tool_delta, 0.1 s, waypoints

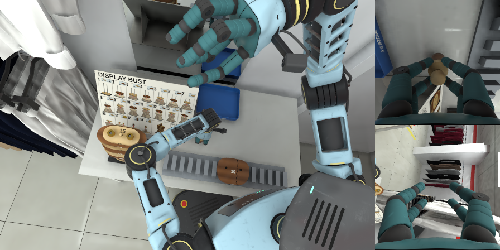R 23 239 181, -86 25 -45, -23 -97 -11, 44, tips 19 -30 131, 19 30 131, -19 30 131, -19 -30 131. L 154 952 287, 0 100 0, -12 1 -99, 13, tips 20 14 129, 19 -15 129, -19 -9 128, -19 11 128. Base. Camera 1006, 9 94 34, 100 -9 0

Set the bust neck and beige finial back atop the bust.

R499500500500501500501i500500500m500501500r500499500 L500500498500500501487t498489496i501521490m501512494r501486493 B500500500
